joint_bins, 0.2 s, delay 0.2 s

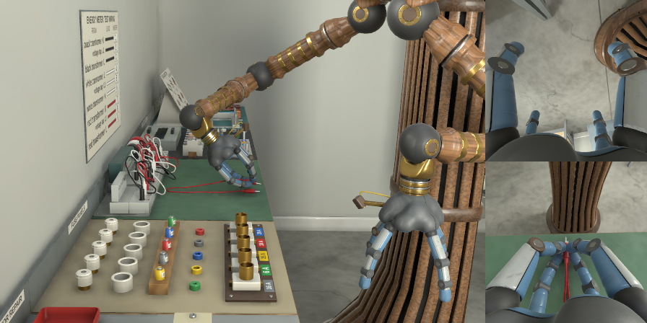R joints 34 60 -101 87 97 -101 15, 464 -89 45, -68 1 -73, 53 70 -48, 9, tips 0 -13 176, 12 0 175, 3 16 177, -16 -2 177. L joints -25 -54 67 130 48 -97 96, 158 598 51, 0 0 -100, 45 -89 0, 195, tips 0 110 179, 110 0 179, 0 -110 179, -110 0 179. Torso joints 459. Base. Camera 550 1700 576, -3 -97 -25, -100 3 3

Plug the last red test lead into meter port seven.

128 138 123 127 137 132 124 0 128 128 128 127 128 127 128 127 127 129 128 127 128 128 128 128 128 128 128 255 128 128 128 128 128 128 128 128 128 128 128 128 128 128 128 128
